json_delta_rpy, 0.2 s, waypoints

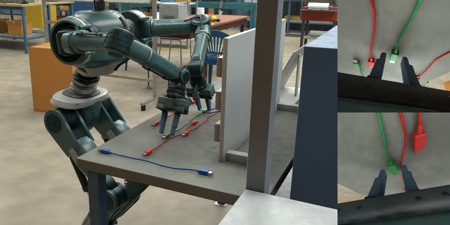R 439 -188 25, 0 -47 -88, 100 0 0, 34. L 438 156 24, 1 47 -88, -100 0 -1, 34. Base. Camera 1137 -1523 555, -44 85 -29, 89 46 0

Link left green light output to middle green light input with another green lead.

{"right": {"position": {"x": 0.0, "y": 0.0, "z": -9.0}, "rotation": {"roll": -0.1, "pitch": -0.1, "yaw": 0.3}}, "left": {"position": {"x": 0.0, "y": 0.6, "z": -8.5}, "rotation": {"roll": 0.2, "pitch": 0.0, "yaw": 0.2}}, "base": {"forward": -0.1, "left": 0.4, "turn_left": 0.0}}
